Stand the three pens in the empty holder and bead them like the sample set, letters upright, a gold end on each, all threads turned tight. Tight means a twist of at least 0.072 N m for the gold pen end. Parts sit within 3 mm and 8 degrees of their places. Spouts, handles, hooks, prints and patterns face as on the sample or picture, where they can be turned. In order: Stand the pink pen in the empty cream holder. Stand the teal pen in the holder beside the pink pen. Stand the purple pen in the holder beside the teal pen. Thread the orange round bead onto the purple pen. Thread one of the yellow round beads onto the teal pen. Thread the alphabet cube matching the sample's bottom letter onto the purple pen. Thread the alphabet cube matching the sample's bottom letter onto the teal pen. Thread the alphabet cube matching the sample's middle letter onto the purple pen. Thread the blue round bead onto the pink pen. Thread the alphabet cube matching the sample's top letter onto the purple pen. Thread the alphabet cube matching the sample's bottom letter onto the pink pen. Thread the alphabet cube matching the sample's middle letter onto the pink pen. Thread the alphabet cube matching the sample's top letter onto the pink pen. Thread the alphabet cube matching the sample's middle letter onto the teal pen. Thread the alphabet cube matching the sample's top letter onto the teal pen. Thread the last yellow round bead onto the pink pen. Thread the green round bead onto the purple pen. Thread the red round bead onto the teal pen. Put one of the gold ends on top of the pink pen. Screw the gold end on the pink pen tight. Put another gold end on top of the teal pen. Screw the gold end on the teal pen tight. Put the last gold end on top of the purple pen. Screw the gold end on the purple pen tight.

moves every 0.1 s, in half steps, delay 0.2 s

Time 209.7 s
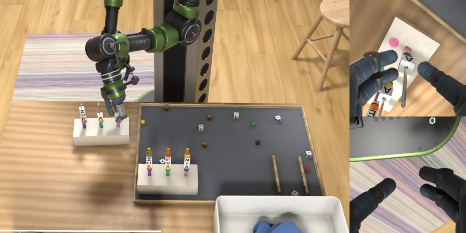C547 R448899686499600500438500421027t500477645i512522647m488522647e446763698 L461794533500600503549502413023t500521645i512480647m488482646e513760604

L502490502
L502476502
L502454500
L502438500
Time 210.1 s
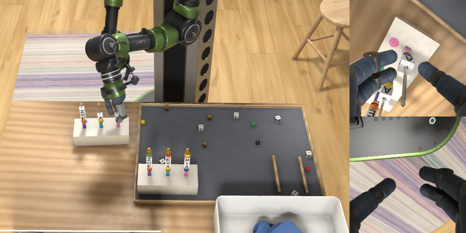C547 R448899686499600500438500421027t500477645i512522647m488522647e446763698 L462793533500600503549502413024t500521645i512480647m488480647e513760604

L502426500
L504424501
L513422497500498500500
L528426492500496500500
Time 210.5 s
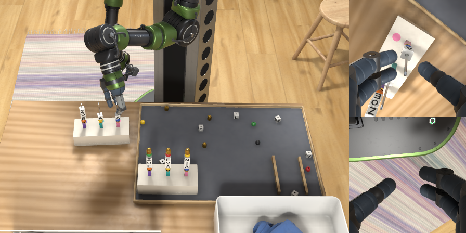C547 R448899686499600500438500421027t500477645i512522647m488522647e446763698 L462783533500600503549502413024t500521645i512479647m488480647e511760602

L562454478500494500500
L591488466500494500500
L611514458500492500500
L616524455500492500500
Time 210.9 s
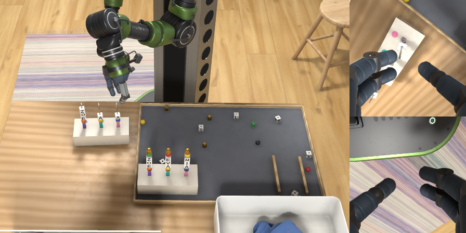C547 R448899686499600500438500421027t500477645i512522647m488522647e446763698 L466770531500600503551502414024t500521645i512479647m488480647e509759598

L616528455498492498500
L615528457498494498500
L615528457498494498500
L615528457498494500500
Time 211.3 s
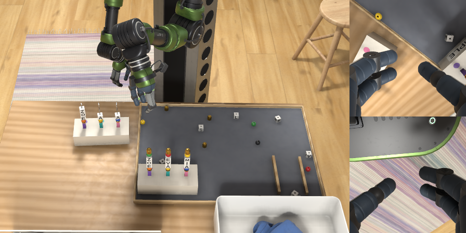C547 R448899686499600500438500421027t500477645i512522647m488522647e446763698 L486773522499600503555503417024t500521645i512479647m488480647e517760599

L615528457498492500500
L615528457498492500500
L613528456498492500500
L613528456498494500500
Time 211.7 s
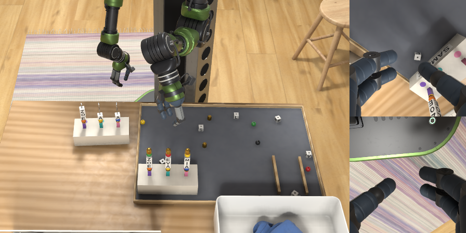C547 R448899686499600500438500421027t500477645i512522647m488522647e446763698 L507778514500600503559502419024t500521645i512479647m488480647e523761600

L615528457498494498500
L615528457498492498500
L613528456498492500500
L613526456498492500500
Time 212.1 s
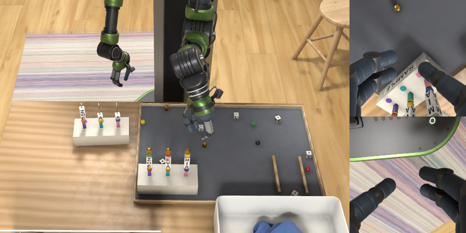C547 R448899686499600500438500421027t500477645i512522647m488522647e446763698 L528783505499600502562502422024t500521645i512479647m488480647e527760597

L615526457498494500500
L615526457496494497500
L615526457496492497500
L613528458498492498500
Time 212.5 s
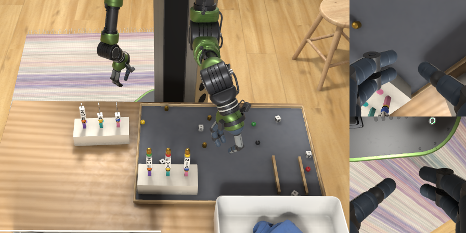C547 R448899686499600500438500421027t500477645i512522647m488522647e446763698 L549788496499600502566502425024t500521645i512479647m488480647e531759591

L613526456498492500500
L613526456498494500500
L613526456498494500500
L613526458498494498500
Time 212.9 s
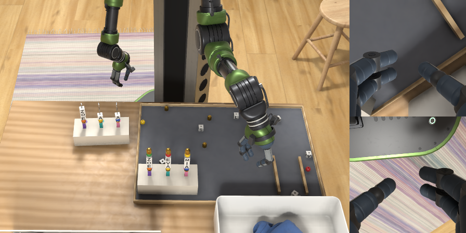C547 R448899686499600500438500421027t500477645i512522647m488522647e446763698 L569793488500600502569501428024t500521645i512479647m488480647e538755582

L609524459498492498500
L600524464498492500500
L571528474
L542530486
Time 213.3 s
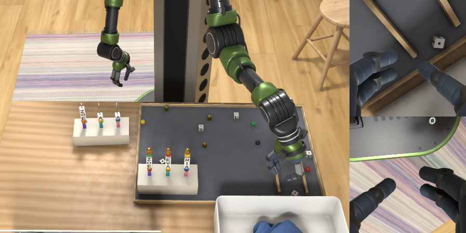C547 R448899686499600500438500421027t500477645i512522647m488522647e446763698 L590798479500600501572501431024t500521645i512479647m488480647e547748572

L515522495
hold
L500502502
hold
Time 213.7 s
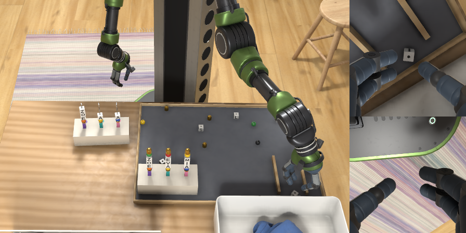C547 R448899686499600500438500421027t500477645i512522647m488522647e446763698 L600803475499600501574501432024t500521645i512479647m488480647e553743566

hold
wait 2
L497498504
hold
hold
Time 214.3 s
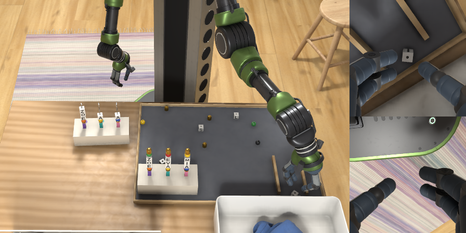C547 R448899686499600500438500421027t500477645i512522647m488522647e446763698 L600803475500600501574501432024t500521645i512479647m488480647e553743566

L500500502
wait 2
L498516500498500500500t500501501i500501500m500501500
L496532497t500498499i500503499m500503499
L496544497498500498500t500499500i500502500m500501500
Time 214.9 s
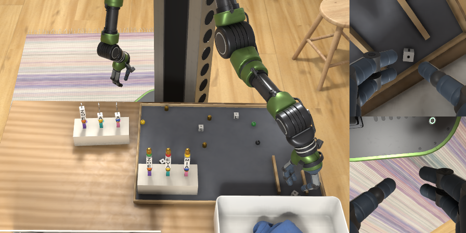C547 R448899686499600500438500421027t500477645i512522647m488522647e446763698 L600803475500600501574501432024t500521645i512479647m488480647e553743566

L499544496t500497499i500503499m500502499
L500538500t500495499i500504499m500504499
L500528500t500501500i500499500m500499500
L500516502t500501501i500499501m500499501
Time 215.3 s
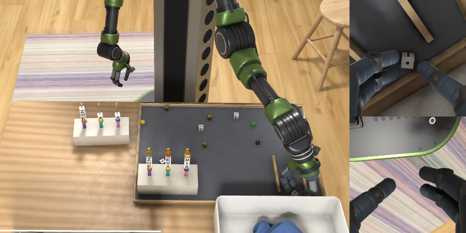C547 R448899686499600500438500421027t500477645i512522647m488522647e446763698 L599811474501600500574500432020t500519645i512482646m488482646e553742565

Li500498501
hold
Lt500497500i500504500m500504500
Lt500495500i500505500m500505500
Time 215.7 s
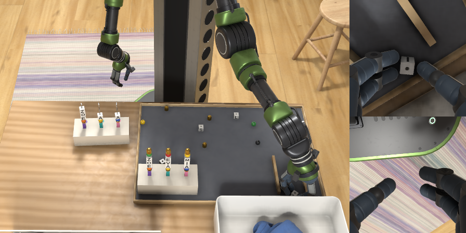C547 R448899686499600500438500421027t500477645i512522647m488522647e446763698 L599814474501600500574499432021t500520645i512482647m488481647e553742564

Lt500495500i500505500m500505500
Lt500495500i500505500m500505500
Lt500501500i500506500m500506500
Lt500497499i500502499m500502499
Lt500494497i500504498m500504498
Lt500489496i500505497m500505497
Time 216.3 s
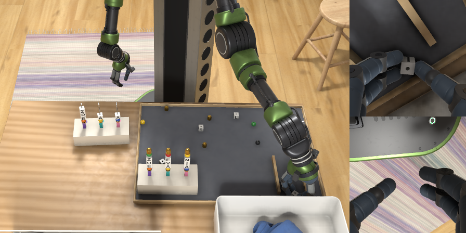C547 R448899686499600500438500421027t500477645i512522647m488522647e446763698 L599814474501600500574499432012t500516646i512486647m488486647e553742564

hold
Li500506497
Lt500492497i500507497m500507497
hold
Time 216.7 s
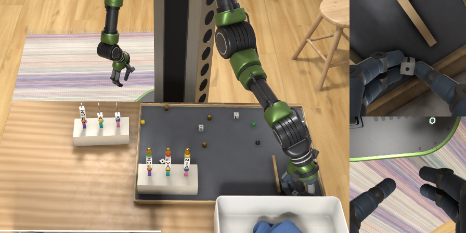C547 R448899686499600500438500421027t500477645i512522647m488522647e446763698 L599814474501600500574499432010t500514645i512487647m488487647e553742564

hold
L500484502
L497464504500502500500
L488436508500506500500
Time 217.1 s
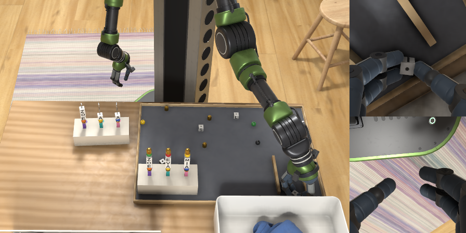C547 R448899686499600500438500421027t500477645i512522647m488522647e446763698 L599814474501600500574499432010t500514645i512487646m488487646e553742564

L473418513500508500500
L444420525500512500500
L417434536500512500500
L396456546500514502500
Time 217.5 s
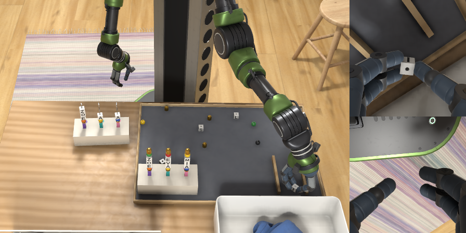C547 R448899686499600500438500421027t500477645i512522647m488522647e446763698 L597804475501600500572499430010t500514645i512487646m488487646e551745567

L388468548500514502500
L385478550502514502500
L383480549502514500500
L383482549502514500500
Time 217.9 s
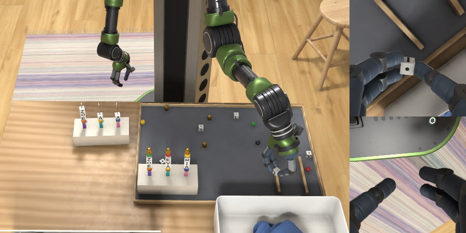C547 R448899686499600500438500421027t500477645i512522647m488522647e446763698 L581794482501600499566499425010t500514645i512487646m488487646e543752577

L383482549502514500500
L385482550502514502500
L386480548500514502500
L386480548500514502500
